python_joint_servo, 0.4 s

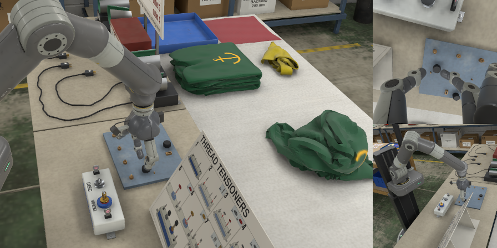R joints -4 40 37 107 -48 52 -74, 503 284 949, 0 0 -100, -49 87 -1, 33, tips 0 -33 175, 30 123 159, 0 23 177, -30 122 159. Torso joints 820. Base. Camera 604 -798 1872, 2 81 -59, 100 1 5
arm.servo_j([-0.061, 0.694, 0.648, 1.871, -0.829, 0.906, -1.294])
arm.gripper.move(0.033)
arm.move_thumb(0.000, -0.033, 0.175)
arm.move_index(0.030, 0.123, 0.159)
arm.move_middle(0.000, 0.023, 0.177)
arm.move_ring(-0.030, 0.122, 0.159)
torso.move(0.820)
base.move(0.000, 0.000, 0.000)

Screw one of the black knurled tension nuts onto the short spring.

arm.servo_j([-0.093, 0.727, 0.628, 1.836, -0.839, 0.903, -1.260])
arm.gripper.move(0.028)
arm.move_thumb(0.000, -0.031, 0.175)
arm.move_index(0.030, 0.124, 0.157)
arm.move_middle(0.000, 0.022, 0.177)
arm.move_ring(-0.030, 0.123, 0.158)
